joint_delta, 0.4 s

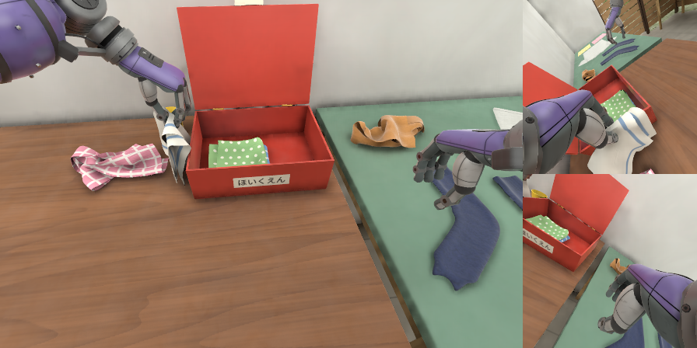R joints 144 71 -111 129 -115 61 -125, 489 -221 133, 0 0 -100, 98 18 0, 40, tips 15 19 125, 21 74 125, 4 74 125, -13 75 121. L joints 129 51 -94 69 122 -74 -61, 594 259 144, -1 5 -100, -25 97 6, 0, tips 16 -38 125, 20 -54 125, 4 -52 126, -12 -47 122. Torso joints 330. Base. Head 9 46. Camera 193 12 431, 69 10 -72, 15 -99 0

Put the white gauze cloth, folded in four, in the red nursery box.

R495499497499494496502501t500500500i500499500m500500499r500500500 L505460468498478518531500t501484494i500508497m500505498r500500500 T503 B500500500
